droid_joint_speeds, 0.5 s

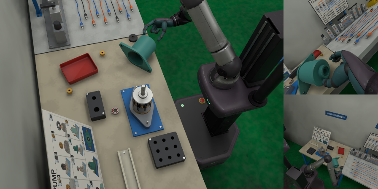R joints 56 48 -36 112 99 99 -73, 317 -337 912, 70 65 -30, 68 -74 0, 72, tips 15 4 124, 24 90 126, 6 91 126, -10 40 66, -22 39 59. Torso joints 594. Base. Camera 686 576 2022, -17 -46 -87, -96 28 4

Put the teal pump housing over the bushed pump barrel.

[-0.07, -0.01, 0.06, 0.10, 0.07, -0.06, -0.06, 0.25, 0.000, 0.000, 0.000, 0.000, 0.000, 0.000, 0.000, 0.000, 0.000, 0.000, 0.000, 0.000, 0.000, 0.000, 0.000, 0.000, 0.000, 0.000, 0.000]
